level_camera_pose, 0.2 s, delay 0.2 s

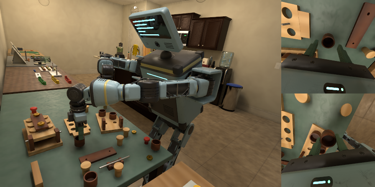R -202 395 997, -1 100 0, 39 0 92, 46. L -253 438 631, 0 100 0, 54 0 -84, 64. Base. Camera 512, 3 31 95, 100 -10 0
R449599499499600500539500592046 L437609408500600500554500416064 B500500500

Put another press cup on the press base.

R460606490500600500537500593037 L437610408500600500554500416064
